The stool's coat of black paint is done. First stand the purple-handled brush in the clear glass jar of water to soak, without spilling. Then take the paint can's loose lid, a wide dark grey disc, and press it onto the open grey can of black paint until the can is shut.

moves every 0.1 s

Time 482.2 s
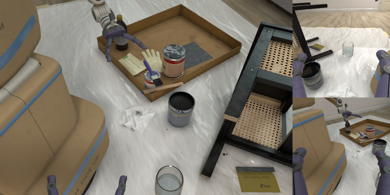C549 R474626297488520597598518509126t500426646i500574647e435576234 L485646431549522416414499450126t500575646i500426647e415585474

R501501499 L500501500t500499500i500501500
L501503503502500501500t500488500i500512500
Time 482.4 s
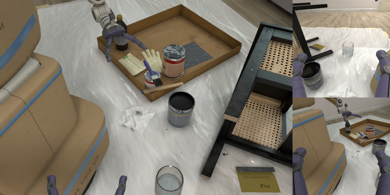C549 R474626297488520597598518509126t500426646i500574647e435576234 L485646431549522416414499450126t500573646i500427647e415585474

L503507508504500501500i500512500
L506514516508501502500t500489500i500511500
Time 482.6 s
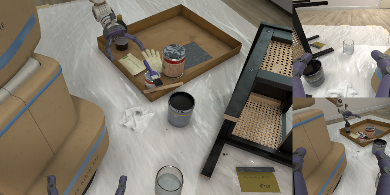C549 R474625297488520597598518509126t500426646i500574647e435576234 L485648434549525416414500450110t500563646i500437647e416585475

L509521525512501503500t500493500i500511500
L511526532516501504500t500494500i500511500
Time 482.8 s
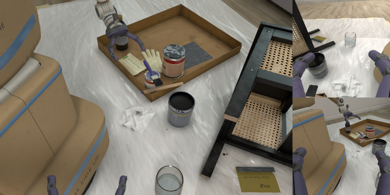C549 R474626297488520597598518509126t500426646i500574647e435576234 L487653439547534419413503451099t500559647i500443647e420584477

R500502500 L512529537519501505500t500495500i500511500
L512532540520501506500t500494500i500511500
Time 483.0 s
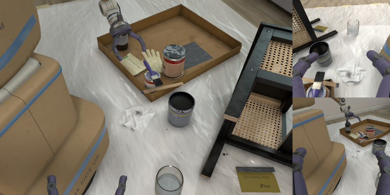C549 R474626297488520597598518509126t500426646i500574647e435576234 L490659448545547424412506452089t500556646i500450647e425582479

L512532540520500506500t500493500i500511500
L513532539520500505500t500492500i500511500
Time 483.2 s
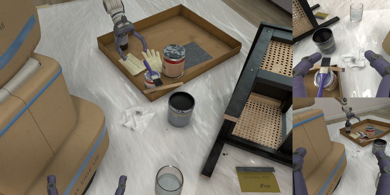C549 R474626297488520597598518509126t500426646i500574647e435576234 L492666456543558431412509453078t500551646i500457647e430582480

L513532539520501505500t500492500i500512500
L513533540521501506500t500492500i500512500
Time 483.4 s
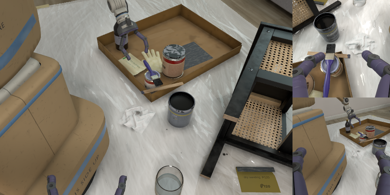C549 R474626297488520597598518508126t500426646i500574647e435576234 L494673465540569439411512456066t500546646i500463647e436582481

L513533538520501506500t500492500i500512500
L513532537519501506500t500493500i500505500
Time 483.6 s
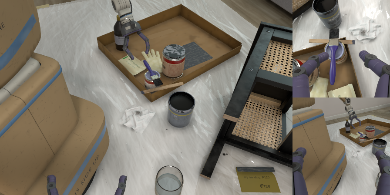C549 R474626297488520597598518508126t500426646i500574647e435576234 L497680473536578449410514458054t500541646i500470647e442583480

L512529534518501505500t500489500i500506500
L509523528516500504500t500488500
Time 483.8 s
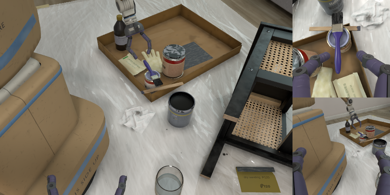C549 R474626297488520597598518509126t500426646i500574647e435576234 L499686480533584458409516461046t500534647i500472647e449584479

L507516520511500503500t500495499i500503499
L504510511506500502500t500493498i500513497
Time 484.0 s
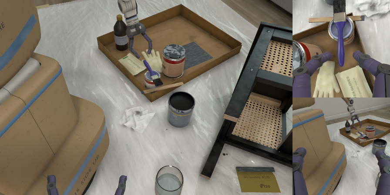C549 R474626297488520597598518508126t500426646i500574647e435576234 L500688484532587463409517462039t500530646i500475647e452586478

L502505504503500501500t500498500i500502500
Lt500492498i500510497
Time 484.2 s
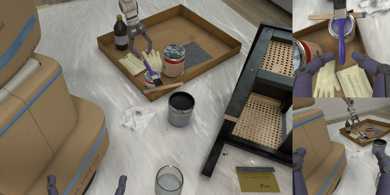C549 R474626297488520597598518509126t500426646i500574647e435576234 L500689484531588465409517462031t500527646i500480646e453586477

Lt500498501i500495501
hold
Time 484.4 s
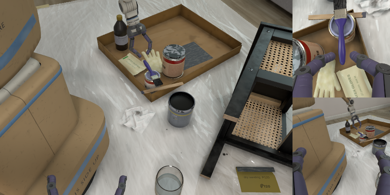C549 R474626297488520597598518508126t500426646i500574647e435576234 L500689484531588465409517462028t500524645i500480645e453586477

hold
L500501500
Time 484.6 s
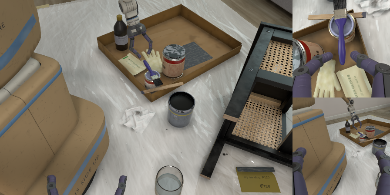C549 R474626297488520597598518508126t500426646i500574647e435576234 L500689484531588465409517462033t500525646i500476646e453586477

L500502500
hold
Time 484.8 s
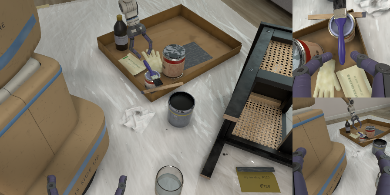C549 R474626297488520597598518509126t500426646i500574647e435576234 L500689484531588465409517462033t500525646i500476646e453586477

hold
L501501499
L502506497
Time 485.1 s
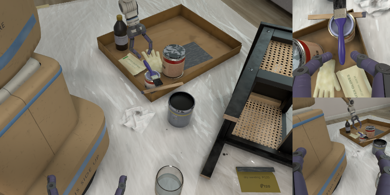C549 R474626297488520597598518509126t500426646i500574647e435576234 L500689484531588465409517462033t500525646i500476646e453587477

L504513495
L507521493
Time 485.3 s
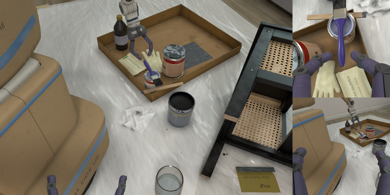C549 R474626297488520597598518509126t500426646i500574647e435576234 L501692483531588465409517462033t500525646i500476646e455589475

L509527490500499500500
L509527490
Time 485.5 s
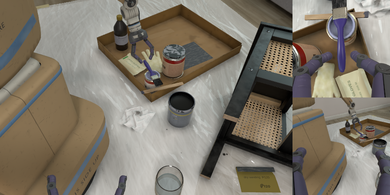C549 R474626297488520597598518509126t500426646i500574647e435576234 L502697481532588464409517462033t500525646i500475646e460594471

L508523492
L507515496
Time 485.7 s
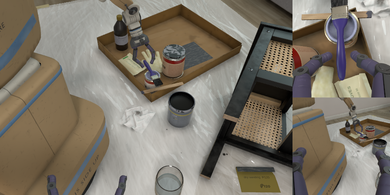C549 R474626297488520597598518509126t500426646i500574647e435576234 L504701480532588464409517461033t500525646i500475646e465599464

L504510497
L502505499501500500500
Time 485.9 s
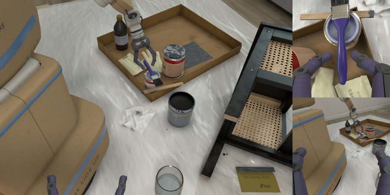C549 R474626297488520597598518509126t500426646i500574647e435576234 L505703479532588464409517461033t500525646i500475646e466601461

L500503500
hold
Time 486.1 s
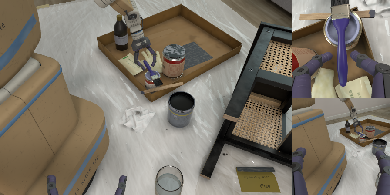C549 R474626297488520597598518508126t500426646i500574647e435576234 L505703479532588465409517462033t500525646i500475646e466601461

hold
hold
L500501500
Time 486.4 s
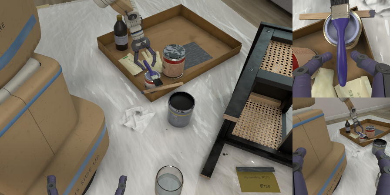C549 R474626297488520597598518508126t500426646i500574647e435576234 L505704479532588465409517461033t500525646i500475646e466601461

Lt500494500i500505500
L500501501501500500500
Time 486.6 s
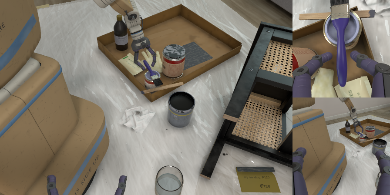C549 R474626297488520597598518509126t500426646i500574647e435576234 L505704479532588465409517461031t500524646i500476646e466601461

Lt500494500i500505500
Lt500494500i500505500
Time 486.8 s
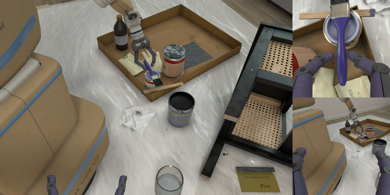C549 R474626297488520597598518509126t500426646i500574647e435576234 L505704479532588466409518462023t500520646i500480646e466601461

L500501500t500494500i500505500
Lt500494500i500505500
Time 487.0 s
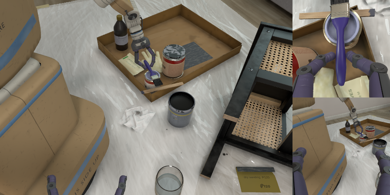C549 R474626297488520597598518509126t500426646i500574647e435576234 L505704479532588466409518462017t500516646i500483647e466601461

Lt500494500i500505500
Lt500494498i500508497
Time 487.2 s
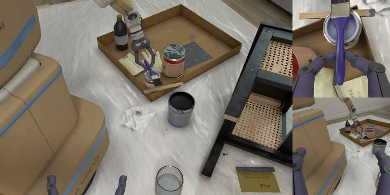C549 R474626297488520597598518509126t500426646i500574647e435576234 L505704479532588466409518462015t500514647i500483647e466601461

Lt500489494i500518492
Lt500485492i500525488
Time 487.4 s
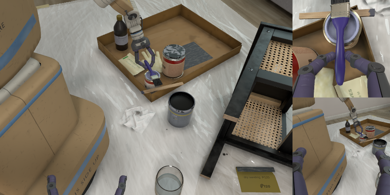C549 R474626297488520597598518509126t500426646i500574647e435576234 L505704479532588466409518462013t500513646i500484647e466601461

Lt500485492
L500499501500499500500t500484493i500524489
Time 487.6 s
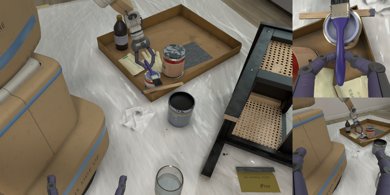C549 R474626297488520597598518509126t500426646i500574647e435576234 L505704479532588466409518462012t500513646i500485646e466601461

L500496501
L499491499
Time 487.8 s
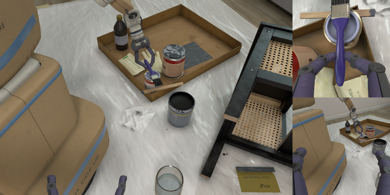C549 R474626297488520597598518509126t500426646i500574647e435576234 L505703479532588466410518461012t500513646i500485646e466600462

L500485495501501500500e481483524
L502480490501504499500e469481528
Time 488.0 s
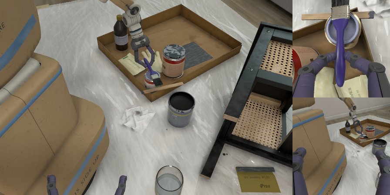C549 R474626297488520597598518509126t500426646i500574647e435576234 L505701478532588466410518461012t500513646i500485646e463597467

L505475484503507498500
L507475475505509496500
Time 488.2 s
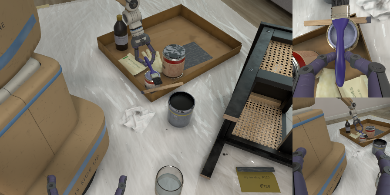C549 R474626297488520597598518509126t500426646i500574647e435576234 L505696475532589467408520465012t500513646i500485646e454593473

L510477466507511494500
L511481458508513493500
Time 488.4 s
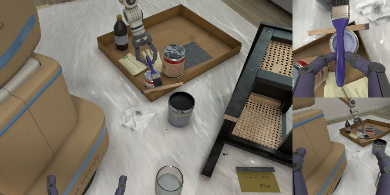C549 R474626297488520597598518509126t500426646i500574647e435576234 L507691469532590469407525474012t500513646i500485646e447590476

L512483454508515492500
L512484452508516492500
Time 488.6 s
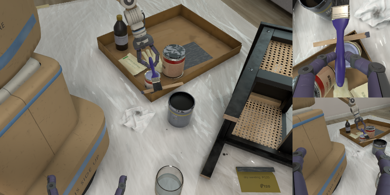C549 R474626297488520597598518509126t500426646i500574647e435576234 L510687460534590472406531485012t500513646i500485646e444589477

L512484452509516492500
L511485452509515493500
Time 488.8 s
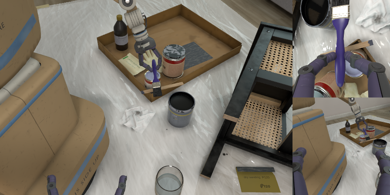C549 R474626297488520597598518509126t500426646i500574647e435576234 L512684450536590474407537499012t500513646i500485646e444589477

L511485452509515493500
L511486452509516492500
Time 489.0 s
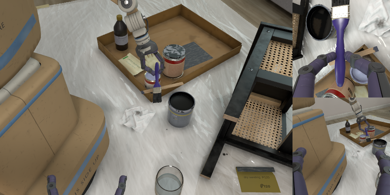C549 R474626297488520597598518509126t500426646i500574647e435576234 L515680440538590476409541511012t500513646i500485646e445590476

L511487454508515493500
L511488453508515493500
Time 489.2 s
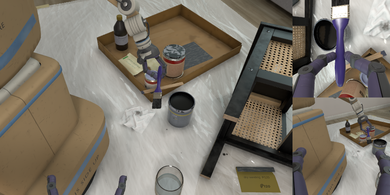C549 R474626297488520597598518509126t500426646i500574647e435576234 L517678431540589478414545524012t500513646i500485646e447592475

L511488453509515493500
L511489453510516493500
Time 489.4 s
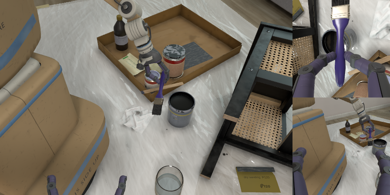C549 R474626297488520597598518509126t500426646i500574647e435576234 L519675421542588479419547536012t500513646i500485646e450596472

L511489453509516493500
L511489454509515493500
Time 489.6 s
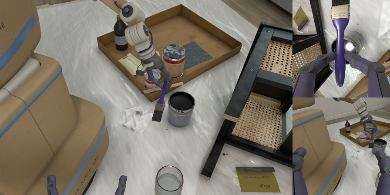C549 R474626297488520597598518509126t500426646i500574647e435576234 L522672411544588481427548548012t500513646i500485646e454600467

L511489454509515493500
L511489453509515493500
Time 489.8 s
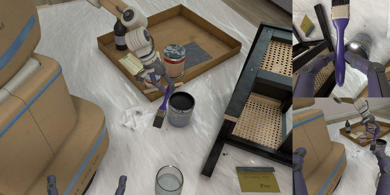C549 R474626297488520597598518509126t500426646i500574647e435576234 L524670402547586482435548559012t500513646i500485646e458604462

L511491453509515493500
L511493453510515492500
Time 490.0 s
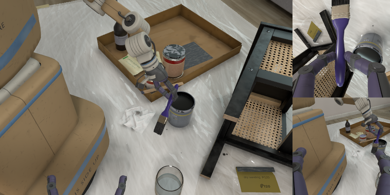C549 R474626297488520597598518509126t500426646i500574647e435576234 L527668392549585482444547568012t500513646i500485646e462608456

L511495453510515492500
L511497455509515493500
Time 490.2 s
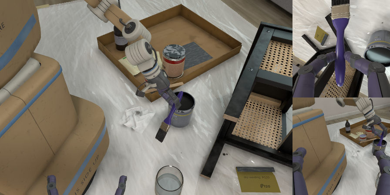C549 R474626297488520597598518509126t500426646i500574647e435576234 L529666382552584483455544578012t500513646i500485646e467610449

L511498455509515493500
L510499455509515493500
